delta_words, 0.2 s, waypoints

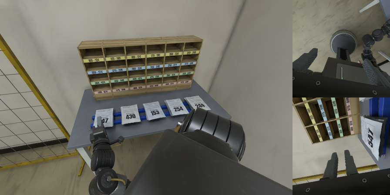R -238 482 406, -34 0 94, 0 100 0, 17. L -274 112 -48, 0 100 0, 55 0 83, 110. Base. Head -57 39. Camera 1401, 0 63 78, 100 0 0

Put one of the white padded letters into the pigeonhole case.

R down 10 L right 0 B500500500 E501500
